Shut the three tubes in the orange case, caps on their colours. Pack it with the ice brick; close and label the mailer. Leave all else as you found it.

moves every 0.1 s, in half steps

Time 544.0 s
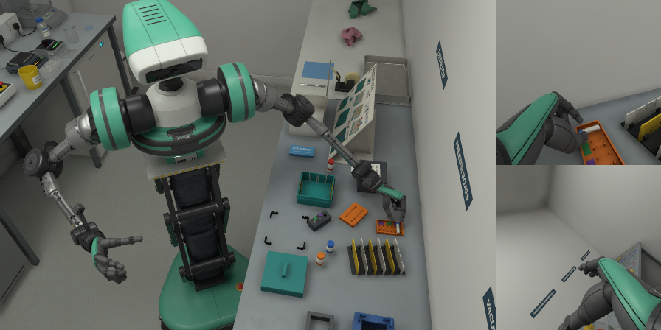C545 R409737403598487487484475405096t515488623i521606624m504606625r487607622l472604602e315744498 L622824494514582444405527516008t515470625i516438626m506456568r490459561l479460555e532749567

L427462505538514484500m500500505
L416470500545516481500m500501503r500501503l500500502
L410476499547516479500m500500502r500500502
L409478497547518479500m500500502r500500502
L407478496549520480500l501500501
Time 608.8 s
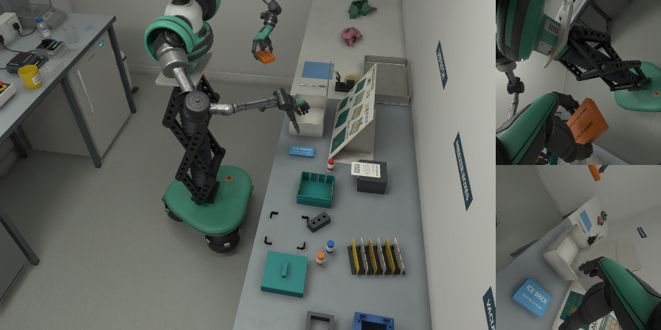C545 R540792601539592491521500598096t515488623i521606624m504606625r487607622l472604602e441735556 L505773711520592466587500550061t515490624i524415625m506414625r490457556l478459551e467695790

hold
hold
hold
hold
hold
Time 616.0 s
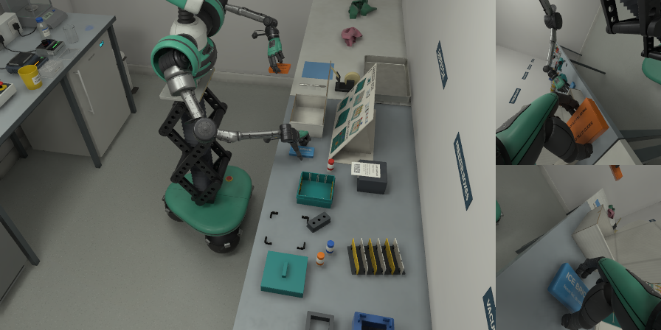C545 R544831598537593493522499598078t515501624i525594624m506593625r490540566l479539559e443771568 L523792714543588480531506595061t515490624i524415625m506414625r490457556l478459551e448744794

Ri501501501 L473476502486520487500
Ri501500501 L502486453488528487500
R500506500 L529494422490530492500
Ri501499500 L537500430495520495500e588476492
L535502440497514497500e561536472
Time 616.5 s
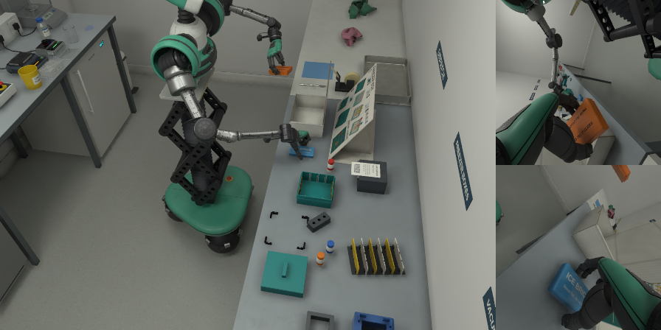C545 R544831598537593493521499598078t515501624i525594625m506593625r490540566l479539559e443771569 L525789702544583465550510586061t515490624i524415625m506414625r490457556l478459551e454744792

L534504438497510497500e550574456
Ri500498501 L546508426498506500500e562584438
L561516417502500502500t500478497
Ri500498501 L574524412507490506500
L580530415512478511500
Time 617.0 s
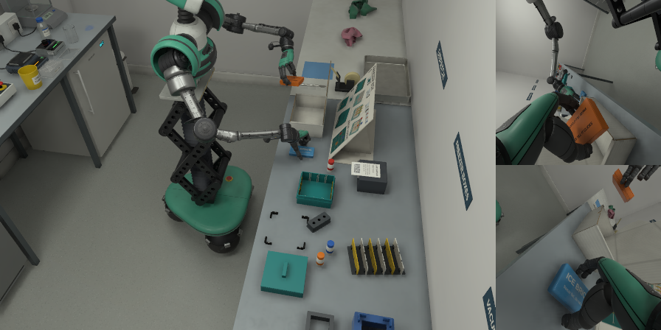C545 R544831598537593493521499598078t515501624i524594626m506593625r490540566l479539559e443771569 L539793682542584467550510586061t514490624i524415625m506414625r490457556l478459551e471763776

L584536422516470514500
L587538427516464514500
Ri500497500 L588540431517462514500
L581540436516464514500
L554526458510476508500
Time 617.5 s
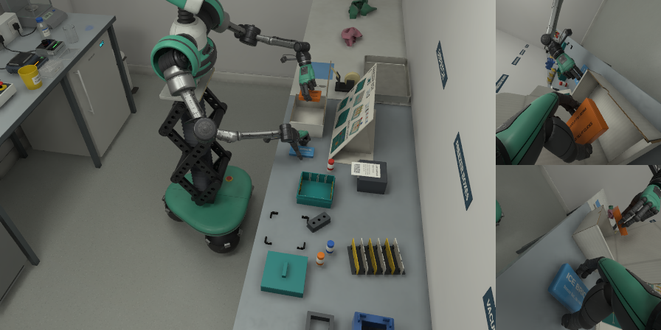C545 R544831598537593493521499598078t515501624i524594625m506593625r490540566l479539559e443771569 L558803667537592489525501597061t514490624i524415625m506414625r490457556l478459551e489767751

hold
Ri501497500 L504500501
Ri501496500
hold
hold
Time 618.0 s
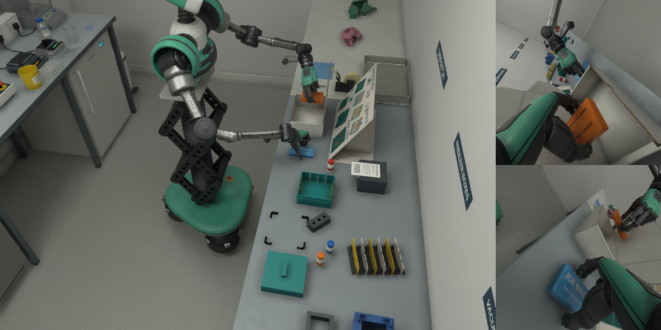C545 R544831598537593493521499598077t515501624i523593625m506593625r490540566l479539559e443771569 L561804665537593492521500598061t514490624i524415625m506414625r490457556l478459551e491767748

Ri501497501 L502502500
L502502500
L502502500
Lt502478497
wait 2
Rt500506500i501495500m500495500
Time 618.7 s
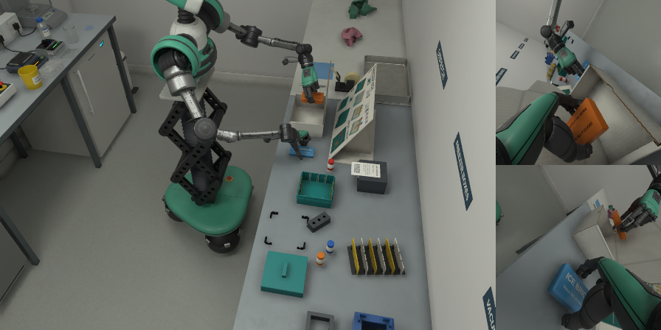C545 R544831598537593493521499598077t515501624i523593625m506593625r490540566l479539559e443771569 L561804665537593492520500598061t515490624i524415625m506414625r490457556l478459551e491767748

hold
Rt500506500m500495500 Lt502477497
Rt500506500i500494500m500495500
Rt500506500i500494500m500495500
Ri500493500m500495500
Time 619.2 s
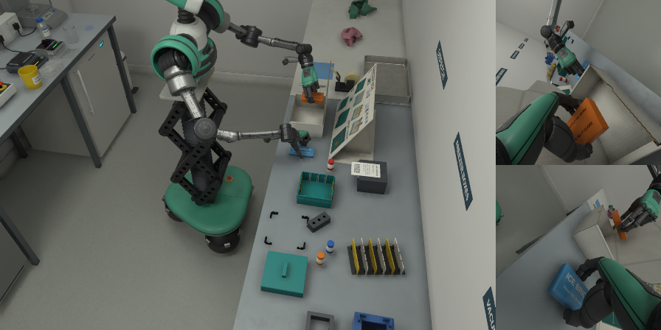C545 R544831598537593493521499598064t515509624i523591625m506585625r490540566l479539559e443771569 L561804665537593492520500598061t515490624i524415625m506414625r490457556l478459551e491767748

Rt500505500i501493501m500495500
Rt500499500i501493501m500499500
hold
Ri501494500m500501500
hold
hold
Ri501494500
hold
Ri501493500
hold
hold
Ri501493501
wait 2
